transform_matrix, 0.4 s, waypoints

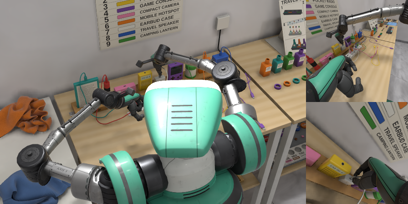R 749 -239 97, 2 -23 -97, 99 -12 5, 0, tips 15 38 124, 17 55 126, 6 45 63, -10 43 56, -22 42 51. L 441 -33 171, -36 -43 -83, -77 64 0, 11, tips 17 -28 107, 18 -65 108, 7 -43 74, -10 -40 66, -22 -39 60. Base. Camera -658 431 1324, 67 -31 -67, -41 -91 1
right matrix: 0.124 0.992 0.020 0.749 0.967 -0.116 -0.227 -0.239 -0.223 0.047 -0.974 0.097; gripper: 0.000; thumb: 0.015 0.038 0.124; index: 0.017 0.055 0.126; middle: 0.006 0.045 0.063; ring: -0.010 0.043 0.056; little: -0.022 0.042 0.051
left matrix: -0.534 -0.765 -0.360 0.441 -0.630 0.644 -0.434 -0.033 0.564 -0.004 -0.826 0.171; gripper: 0.011; thumb: 0.017 -0.028 0.107; index: 0.018 -0.065 0.108; middle: 0.007 -0.043 0.074; ring: -0.010 -0.040 0.066; little: -0.022 -0.039 0.060
base: 0.000 0.000 0.000

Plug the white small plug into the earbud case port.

right matrix: 0.060 0.998 0.035 0.749 0.972 -0.050 -0.227 -0.239 -0.225 0.047 -0.973 0.099; thumb: 0.020 0.062 0.114; index: 0.020 0.031 0.115; little: -0.021 0.041 0.051
left matrix: -0.534 -0.765 -0.360 0.441 -0.631 0.644 -0.434 -0.033 0.563 -0.005 -0.826 0.172; thumb: 0.018 -0.029 0.107; index: 0.018 -0.065 0.107; middle: 0.007 -0.043 0.073; ring: -0.010 -0.040 0.065; little: -0.021 -0.039 0.060
